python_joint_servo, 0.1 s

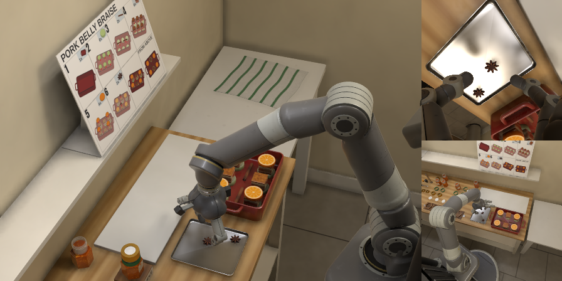R joints -31 19 -8 113 -14 53 34, 517 184 65, 5 -3 -100, 90 -42 6, 62, tips 0 -43 169, 30 125 157, 0 42 171, -30 125 157. Torso joints 676. Base. Camera -219 1076 1376, 48 -59 -65, -78 -62 -1
arm.servo_j([-0.540, 0.335, -0.147, 1.973, -0.251, 0.932, 0.593])
arm.gripper.move(0.062)
arm.move_thumb(0.000, -0.043, 0.169)
arm.move_index(0.030, 0.125, 0.157)
arm.move_middle(0.000, 0.042, 0.171)
arm.move_ring(-0.030, 0.125, 0.157)
torso.move(0.676)
base.move(0.000, 0.000, 0.000)

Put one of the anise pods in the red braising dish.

arm.servo_j([-0.536, 0.349, -0.147, 1.984, -0.234, 0.893, 0.608])
arm.gripper.move(0.059)
arm.move_thumb(0.000, -0.043, 0.167)
arm.move_index(0.030, 0.125, 0.156)
arm.move_middle(0.000, 0.038, 0.165)
arm.move_ring(-0.030, 0.124, 0.157)
